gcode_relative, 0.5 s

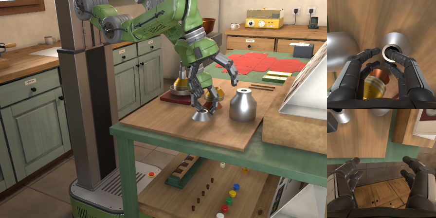R 668 -301 185, 40 7 -91, 90 16 40, 97, tips 18 -57 146, 18 57 147, -18 56 147, -18 -56 147. L 584 -142 34, 29 11 -95, -89 -32 -31, 6, tips 19 11 146, 18 -11 147, -18 -11 147, -18 11 147. Base. Camera 974 -1160 481, -46 80 -38, 87 49 -3

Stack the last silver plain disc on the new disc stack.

T1 G91 G1 X0.0 Y0.0 Z0.0 A0.0 B0.0 C0.0 S97.9
T2 G91 G1 X-0.9 Y8.0 Z31.2 A0.3 B-0.2 C1.5 S0.0
T2 M100 (thumb) 0.0 -5.9 -2.3
T2 M100 (index) 0.0 9.3 -4.1
T2 M100 (middle) 0.0 10.0 -3.6
T2 M100 (ring) 0.0 -9.5 -3.6
